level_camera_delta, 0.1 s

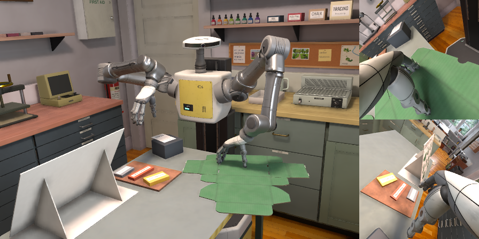R -168 414 1375, 0 100 0, -54 0 -84, 104, tips 9 -10 133, 25 112 135, 7 113 135, -11 113 131. L 215 621 1312, -1 100 1, 84 1 -54, 101, tips 9 6 133, 25 -111 135, 7 -111 136, -11 -113 131. Base. Camera 637, -1 30 96, 100 5 0

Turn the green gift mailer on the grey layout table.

R500501499 L502506500501505500503t500500500i500499500m500488498
